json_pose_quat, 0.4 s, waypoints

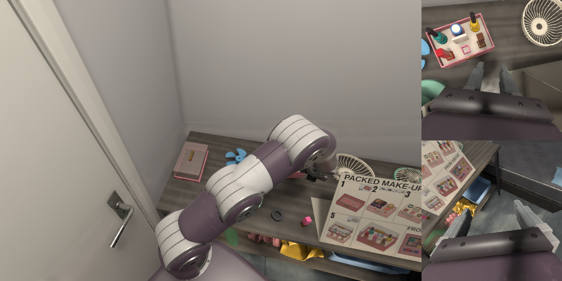R 212 -426 262, 71 -27 -65, -35 -94 0, 94. L 603 43 160, 51 9 -86, 17 -99 -1, 37. Base. Head 42 46. Camera 2 52 809, 52 46 -72, 66 -75 0
{"right": {"position": [0.212, -0.426, 0.262], "rotation": [0.077, 0.893, -0.161, 0.414], "gripper": 0.094}, "left": {"position": [0.603, 0.043, 0.160], "rotation": [0.026, -0.960, -0.081, -0.267], "gripper": 0.037}, "base": [0.000, 0.000, 0.000], "head": [0.726, 0.803]}

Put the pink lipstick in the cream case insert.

{"right": {"rotation": [0.077, 0.892, -0.161, 0.415]}, "left": {"position": [0.520, -0.014, 0.128], "rotation": [-0.045, -0.944, 0.161, -0.286]}}
